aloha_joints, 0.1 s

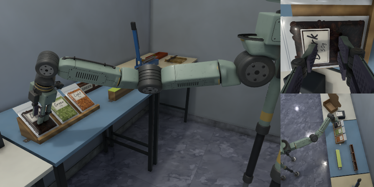R joints -4 76 -47 45 28 -89 -44, 981 224 86, 44 -8 -89, -87 18 -45, 35. Torso joints 576. Base. Camera 377 769 484, 29 -87 -40, -95 -32 0
[-0.076, 1.326, -0.818, 0.793, 0.494, -1.554, -0.764, 0.29, 0.576, 0.000, 0.000, 0.000]

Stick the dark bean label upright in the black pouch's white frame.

[-0.059, 1.327, -0.819, 0.845, 0.500, -1.606, -0.777, 0.63, 0.576, 0.000, 0.000, 0.000]
